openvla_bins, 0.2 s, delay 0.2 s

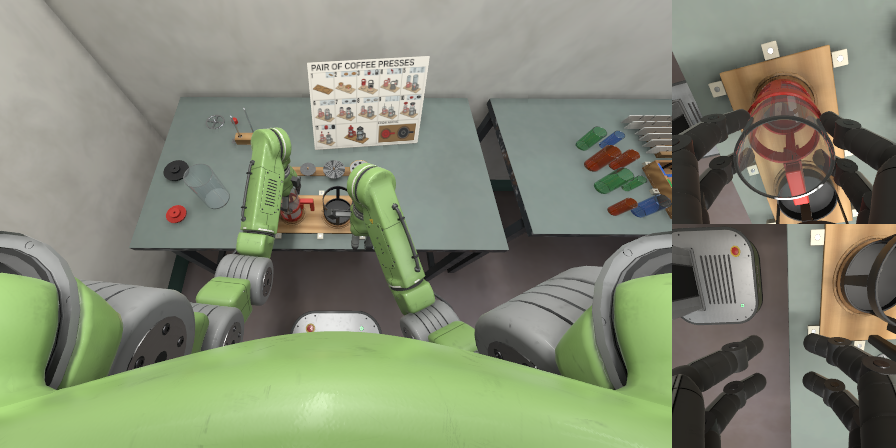R 68 28 741, 0 41 91, 1 -91 41, 32, tips 18 -24 146, 18 24 147, -18 24 147, -18 -24 146. L -154 -79 842, -1 41 91, 27 -88 40, 55, tips 18 36 146, 18 -35 146, -18 -35 146, -18 35 146. Base. Head 0 66. Camera 849, 0 -41 -91

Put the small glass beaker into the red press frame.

128 128 128 128 128 128 65 128 128 128 128 128 128 128 128 128 128 128 128 128 128 128 128 128 128 147 128 133 128 128 123 128 128 123 128 128 133 128 128 128 128 128 128
